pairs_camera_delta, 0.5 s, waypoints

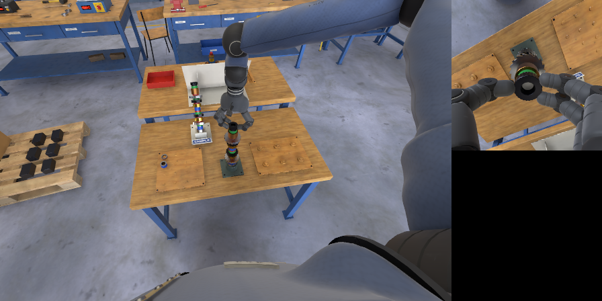R 34 -104 843, 0 61 80, -94 -28 21, 32, tips 0 -28 158, 15 27 160, -15 26 160. Base. Head -11 52. Camera 931, 0 -61 -80

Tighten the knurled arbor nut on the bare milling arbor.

position x=-2 y=+1 z=+0 rotation rx=+0.0 ry=+32.6 rz=+43.0 grip=-15 thumb thumb_x=+0 thumb_y=+6 thumb_z=-2 index index_x=+0 index_y=-5 index_z=-2 middle middle_x=+0 middle_y=-4 middle_z=-2 | base forward=+0 left=+0 turn_left=+0.0 | head pan=-0.6 tilt=+0.2
